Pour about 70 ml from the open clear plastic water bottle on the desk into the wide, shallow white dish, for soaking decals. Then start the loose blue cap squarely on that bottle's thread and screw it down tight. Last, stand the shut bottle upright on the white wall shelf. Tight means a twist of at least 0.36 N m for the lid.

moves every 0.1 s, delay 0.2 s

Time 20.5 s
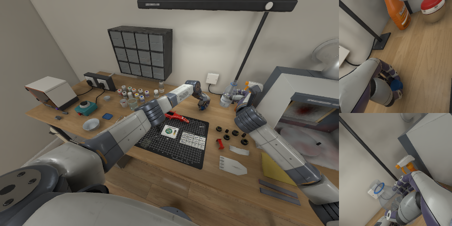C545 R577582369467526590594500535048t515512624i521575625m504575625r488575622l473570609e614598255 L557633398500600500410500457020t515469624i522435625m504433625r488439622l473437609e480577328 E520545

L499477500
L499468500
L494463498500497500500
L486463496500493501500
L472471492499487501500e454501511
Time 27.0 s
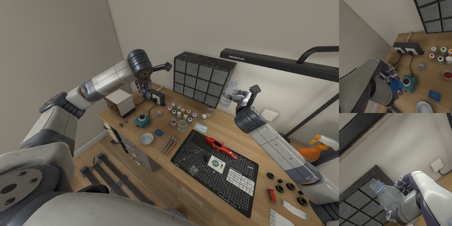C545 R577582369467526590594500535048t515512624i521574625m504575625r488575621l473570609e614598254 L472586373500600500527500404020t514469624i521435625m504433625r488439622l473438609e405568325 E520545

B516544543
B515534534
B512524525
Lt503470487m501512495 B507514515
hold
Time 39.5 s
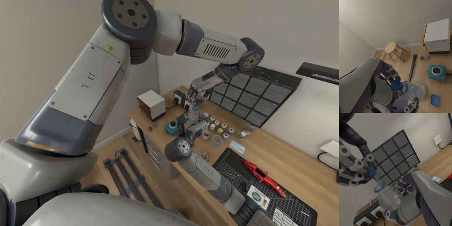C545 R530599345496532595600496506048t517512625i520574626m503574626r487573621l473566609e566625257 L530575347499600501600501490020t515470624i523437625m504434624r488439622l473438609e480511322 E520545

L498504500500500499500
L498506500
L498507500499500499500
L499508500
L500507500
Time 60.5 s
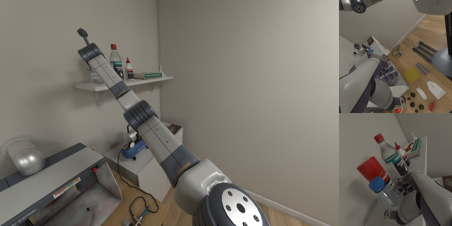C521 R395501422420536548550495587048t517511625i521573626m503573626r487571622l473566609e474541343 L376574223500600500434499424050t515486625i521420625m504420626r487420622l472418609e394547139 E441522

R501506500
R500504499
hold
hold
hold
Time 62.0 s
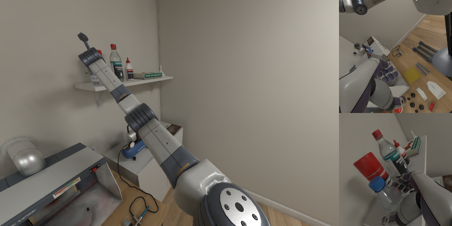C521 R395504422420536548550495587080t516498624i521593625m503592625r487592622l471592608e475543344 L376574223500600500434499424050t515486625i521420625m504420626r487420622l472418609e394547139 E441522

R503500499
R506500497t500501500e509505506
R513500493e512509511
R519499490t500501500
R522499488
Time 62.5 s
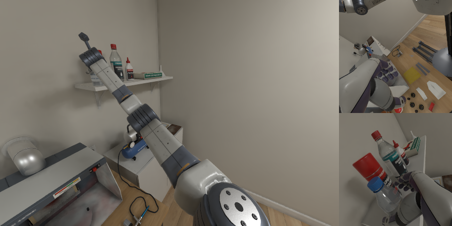C521 R398504420420536548550495586079t515500624i521593625m504593626r487594622l472595607e478545347 L376574223500600500434500424050t515486625i521420625m504420626r487420622l472418609e394547139 E441522

R524498487
R527495484
R531492481
R534491480
R534490481e521503510
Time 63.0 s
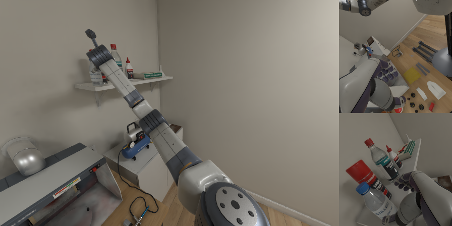C521 R412502412420536548550495586079t515500624i521593625m504593626r487594622l472595607e486553353 L376574223500600500434500424050t515486625i521420625m504420626r487420622l472418609e394547139 E441522

R526493486e516502507
R516495491
R506498496
hold
hold
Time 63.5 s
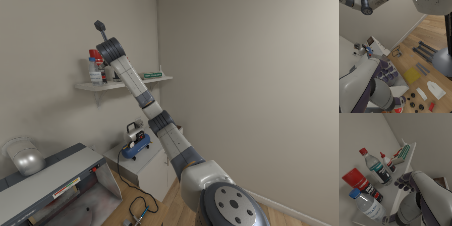C521 R423498406420536548550495587079t515500624i521593625m504593626r487594622l472595607e492554356 L376574223500600500435499424050t515486625i521420625m504420626r487420622l472418609e393547139 E441522

hold
hold
hold
hold
hold
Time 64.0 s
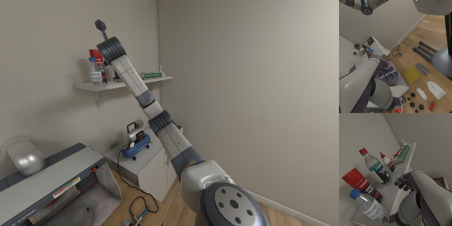C521 R423498406420536548550495587079t515500624i521593625m504593626r487594622l472595607e492554356 L376574223500600500434499424050t515486625i521420625m504420626r487420622l472418609e393547139 E441522

hold
hold
hold
hold
hold
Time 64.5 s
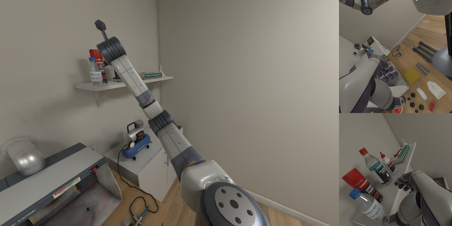C521 R423498406420536548550495587079t515500624i521593625m504593626r487594622l472595607e492554356 L376574223500600500434499424050t515486625i521420625m504420626r487420622l472418609e393547139 E441522

hold
hold
hold
hold
hold
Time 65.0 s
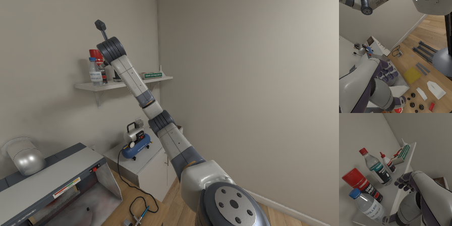C521 R423498406420536548550495587079t515500624i521593625m504593626r487594622l472595607e492554356 L376574223500600500434499424050t515486625i521420625m504420626r487420622l472418609e394547139 E441522

done
